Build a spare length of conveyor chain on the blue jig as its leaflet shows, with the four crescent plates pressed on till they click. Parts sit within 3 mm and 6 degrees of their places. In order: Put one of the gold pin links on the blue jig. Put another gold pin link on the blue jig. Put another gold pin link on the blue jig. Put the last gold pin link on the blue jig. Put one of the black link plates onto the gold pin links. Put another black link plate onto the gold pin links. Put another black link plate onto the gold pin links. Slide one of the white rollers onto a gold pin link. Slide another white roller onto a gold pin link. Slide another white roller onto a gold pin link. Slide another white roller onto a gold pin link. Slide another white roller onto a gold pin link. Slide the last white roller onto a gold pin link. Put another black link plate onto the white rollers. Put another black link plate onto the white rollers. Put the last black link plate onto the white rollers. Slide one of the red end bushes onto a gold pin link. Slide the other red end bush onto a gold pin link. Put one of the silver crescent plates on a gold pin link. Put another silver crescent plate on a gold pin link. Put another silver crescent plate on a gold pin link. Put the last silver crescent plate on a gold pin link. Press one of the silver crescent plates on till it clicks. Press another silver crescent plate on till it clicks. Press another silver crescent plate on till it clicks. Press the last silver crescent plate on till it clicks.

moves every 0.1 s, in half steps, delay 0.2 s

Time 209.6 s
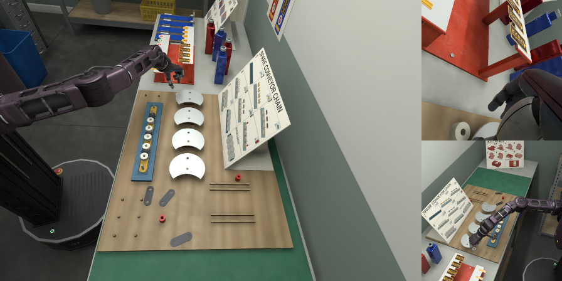C552 R478657452523597488548500588023t512515604i512564606m505536562r492534556l482533550e428609377

hold
R498508499
R498518499
R497526501
R497530501
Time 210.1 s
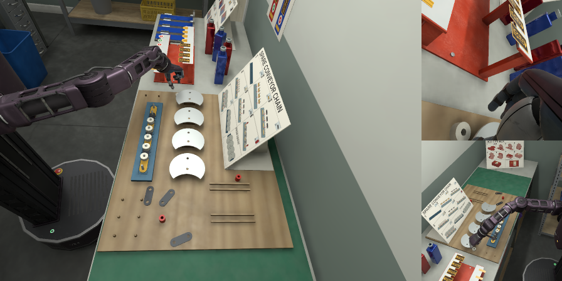C552 R479658451523597488548500588023t512515604i512564606m505536562r492534556l482533550e428610376

R497530501
R497526501
R497524501
R497522501
R500520500e498504504
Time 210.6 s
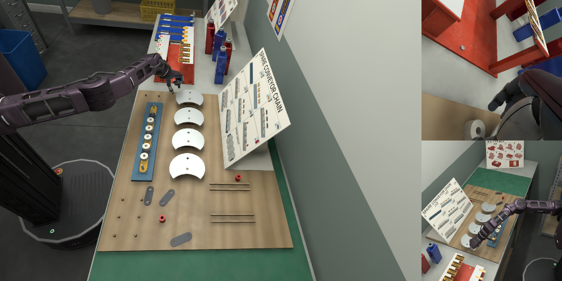C552 R478666451523597488548500588023t512515604i512564606m505536562r492534556l482533550e429614377

R503518499
R506512496
R509508493
R509504493
R509502495
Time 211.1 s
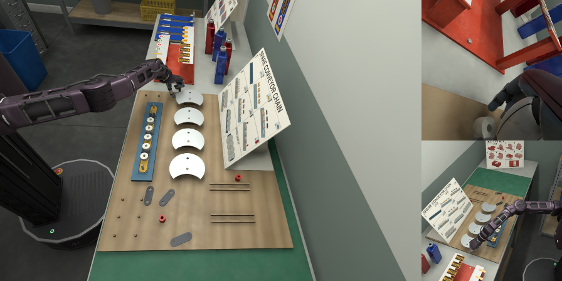C552 R480670450523597488548500588023t512515604i512564606m505536562r492534556l482533550e429616377

hold
R500500500
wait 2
Rt500505500i500493500
hold
Rt500505500i500493499
